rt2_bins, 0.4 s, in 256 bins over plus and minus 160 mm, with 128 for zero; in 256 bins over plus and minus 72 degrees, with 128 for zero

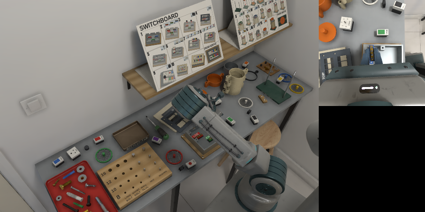R 445 -275 96, -4 -56 -83, -100 8 0, 13. Base. Camera 13 599 1182, 47 -49 -74, -72 -70 0

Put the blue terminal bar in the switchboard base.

0 121 140 93 126 128 121 255 128 128 128
